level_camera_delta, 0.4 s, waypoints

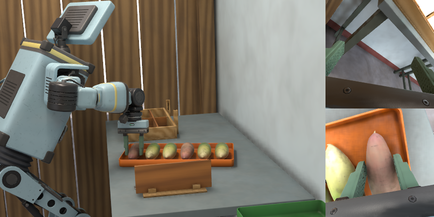R -134 549 1791, -2 99 -16, -99 0 14, 44. L -536 591 2451, 96 27 -10, 7 -56 -83, 110. Base. Camera 585, -1 21 98, 100 5 0

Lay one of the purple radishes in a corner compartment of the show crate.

R500484500500500500490 L500500500 B500500500
